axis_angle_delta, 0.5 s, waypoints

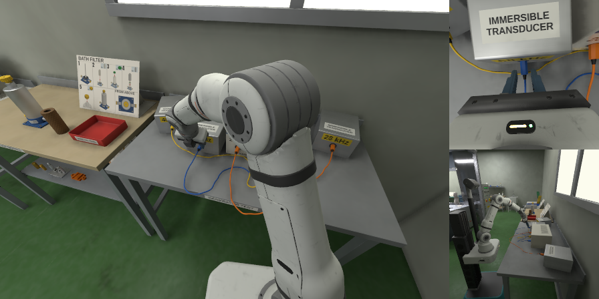R 546 331 76, 42 -6 -91, -15 -99 -1, 28. Base. Camera 6 159 576, 72 8 -69, 11 -99 0

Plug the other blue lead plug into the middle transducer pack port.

position: -5.1 0.8 7.5; rotation: -0.16 0.97 -0.17 0.1; gripper: 6.0
base: 0.0 0.0 0.0
